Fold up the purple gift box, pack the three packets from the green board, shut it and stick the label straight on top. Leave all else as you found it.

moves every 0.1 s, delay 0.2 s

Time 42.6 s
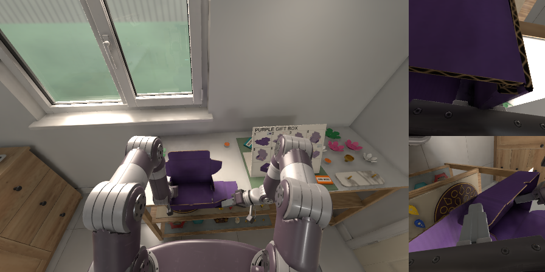C544 R524701336425566506434427484000e568594328 L458707355495582556400498494013e461591323

R468498510488501500500
R472499500487500500500
R474499492489500500500
R477500485492500499500
R483501482496500500500
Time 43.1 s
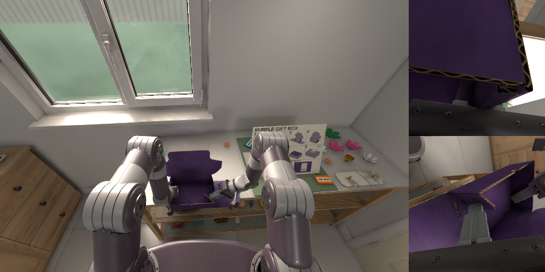C544 R507701338426567492433426501000e552594332 L458707355495582557400498494013e461591323

R490501484 L500504500
R496500490500500500500
hold
hold
R501497498500501501500
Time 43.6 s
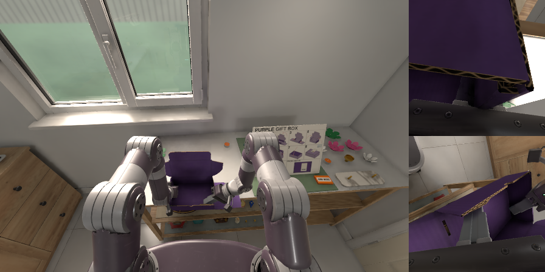C544 R503701333426567491433426502000e548593331 L458707354497582557400498497013e460591323

R508479503505507503500
R519461507510514505500
R534465505513517506500
R545478499513518507500
R550495493513518507500
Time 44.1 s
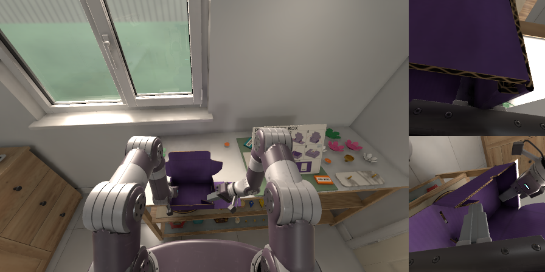C544 R512689336422562512438421504000e558584326 L458707355496582557400498495013e461591324

R550508488513518506500
R546518484513518506500
R541525481513518507500
R532528484509514513500
R523529490505509519500
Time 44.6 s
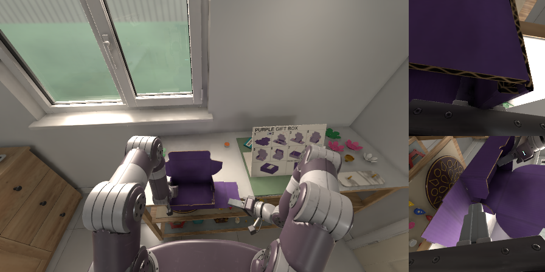C544 R538694328426543551451413503000e594603314 L458707355496582556400498495013e460591323

R516533497503507521500
R507534502503507521500
R493530510503507521500
R482524517502507520500
R477513517501504512500
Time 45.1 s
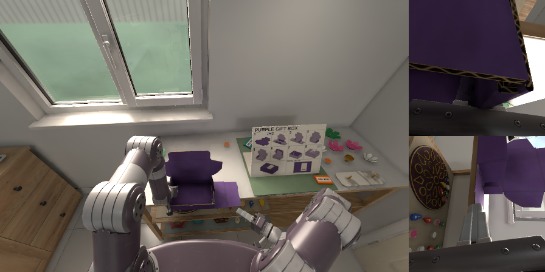C544 R544712328423509564489401500000e604641303 L458707355496582557400498495013e460591323

R475503513
R476499512
R478497512
R486490508
R494483502500500498500
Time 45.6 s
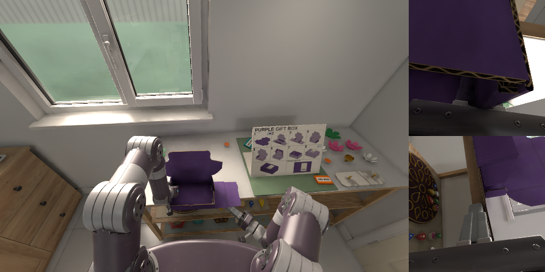C544 R530714337425499566500400500000e587649315 L458707355496582557400498495013e461591323

R496479500499498490500
R495477501498495481500
R491476503497491478500
R489474506497489479500
R491470511497487485500
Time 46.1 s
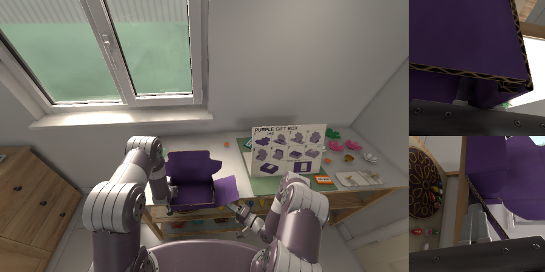C544 R528704338423520561476403502000e584628322 L458707355496582557400499494013e460591324

R493468514496484492538
R492475512495479496500
R490483510494477496540
R486490508499490494500
R482495506505506491506
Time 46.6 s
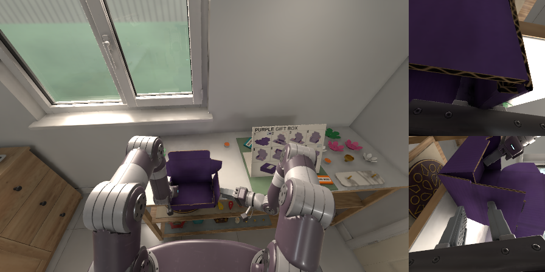C544 R523690344413540529458409498045e575599327 L458707355495582556400498494013e461591323

R480499504508513486500
R481502505509513480500
R486505506508509478500
R490507505506505479500
R491508505504503480500
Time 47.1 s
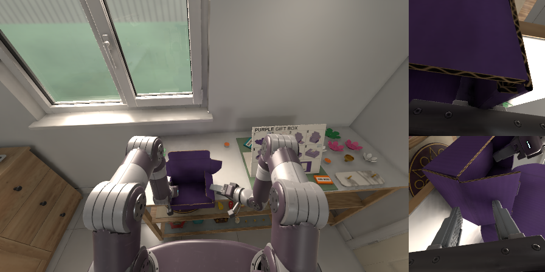C544 R514691347436558551431427496051e554590326 L458707355495582557400498494013e461591324

R492508505504503479500
R494509506504502478500
R496510506503501477500
R497510506502501476500
R498510506502501475492
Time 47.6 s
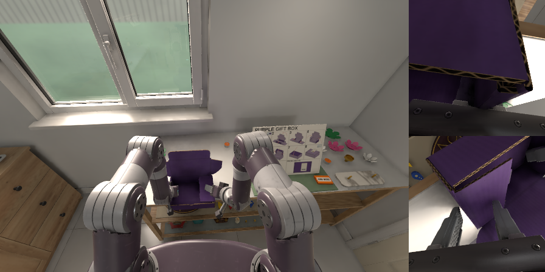C544 R510695350464574558408460494051e533584320 L458707355495582556400498494013e461591323

R501512507502501473500
R505516508501500473490 L499504500503501502500
R507516508500500482500
R509514509499501492494
R508510510
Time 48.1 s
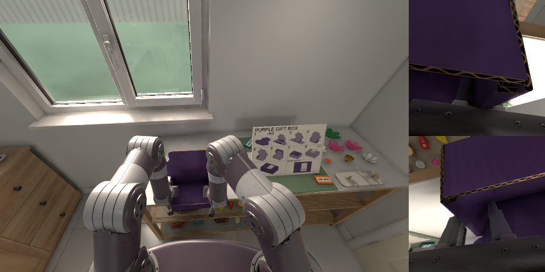C544 R512702354496580559400499494031e517586316 L458708355495582556400498494013e462591323

R506506510499500499493
R505503508
R506500505500501499490
R506498503501502499490
R504496502501502498490
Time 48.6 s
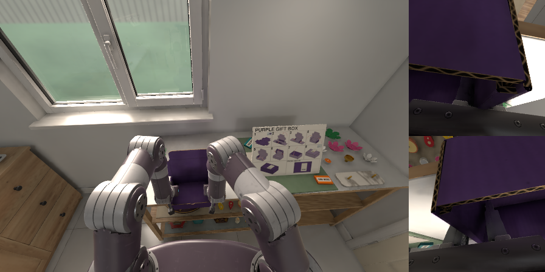C544 R513703357494581558400498493021e519587318 L458708355494583556400498492014e462591324

R502497502501501498490
R501498502501501498492
R501499502501501498492
R500498502501501499493
R500498502500502499493
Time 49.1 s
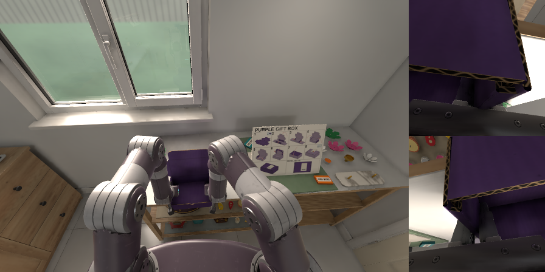C544 R513703357495581559400500493013e519587318 L458707355494582556400498492014e462591323

R500498502500502500493
hold
hold
R500499502500502500507
R500504502
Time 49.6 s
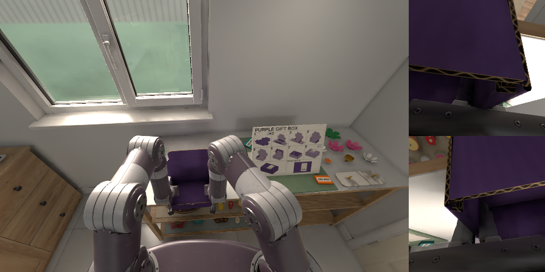C544 R513703357495581558400500492013e519587318 L458708355494582556400498492014e462591323

R500509502
R500512501501502500507
R501513501501502500507 L499503499
R501512500500502499500
R501510499
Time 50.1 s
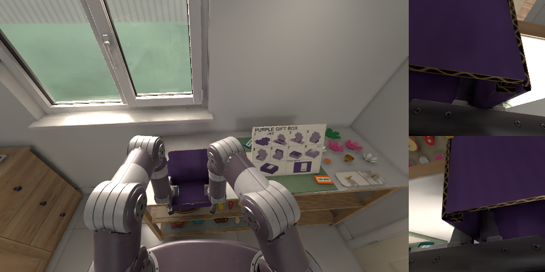C544 R513706358495581559400499493015e519590319 L458708355494583556400498492014e462591324

R501509500
R501509500
R501509501
R501510501
R500511501
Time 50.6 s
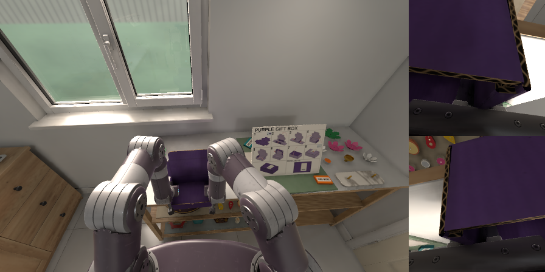C544 R513707358496582557400500493014e519591320 L458708356494582556400498492014e462591324

hold
hold
R499500501500500500500
hold
R499500502
